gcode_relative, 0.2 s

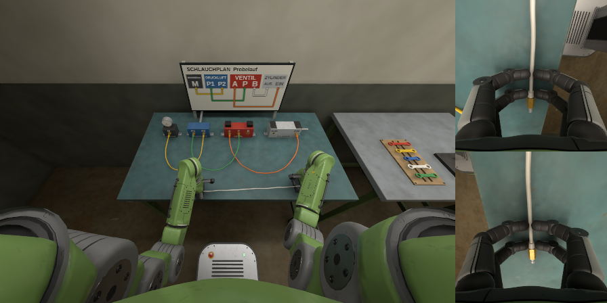R 433 -379 -2, -1 0 -100, 100 6 -1, 2, tips 19 -10 132, 18 8 131, -18 13 130, -18 -12 131. L 403 149 -2, 0 0 -100, -100 -5 0, 2, tips 19 10 131, 18 -9 131, -18 -12 131, -18 13 131. Base. Head 0 54. Camera 105 -1 776, 59 0 -81, 0 -100 0

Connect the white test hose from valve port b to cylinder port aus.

T1 G91 G1 X-0.3 Y0.1 Z0.2 A0.0 B0.0 C0.0 S0.0
T1 M100 (thumb) 0.0 -2.3 -0.1
T1 M100 (index) 0.0 1.0 -0.8
T1 M100 (middle) 0.0 -1.6 0.2
T1 M100 (ring) 0.0 1.4 0.3
T2 G91 G1 X0.0 Y0.0 Z0.0 A0.0 B0.0 C0.0 S0.0
T2 M100 (thumb) 0.0 -2.2 0.6
T2 M100 (index) 0.0 1.7 0.7
